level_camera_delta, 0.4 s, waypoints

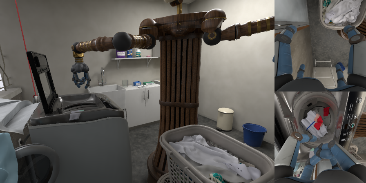R -433 185 1085, -1 100 0, 94 1 -35, 45, tips 0 -30 175, -16 0 150, 0 35 179, 25 0 113. L 643 18 528, 0 100 0, -94 0 35, 195, tips 0 110 179, 110 0 179, 0 -110 179, -110 0 179. Camera 1328, -1 22 98, 100 4 0

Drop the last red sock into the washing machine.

R540449478500500499501t500500500i497500497m500500500r501500501 L500500500500500500500
